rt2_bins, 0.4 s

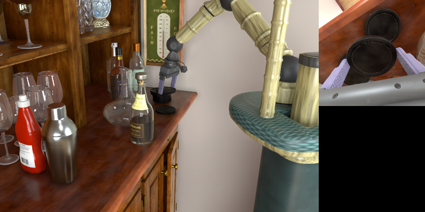R 522 304 100, 13 12 -99, -64 77 1, 98. Camera -823 740 540, 90 -27 -35, -28 -96 1

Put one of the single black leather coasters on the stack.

0 197 128 125 127 127 131 33
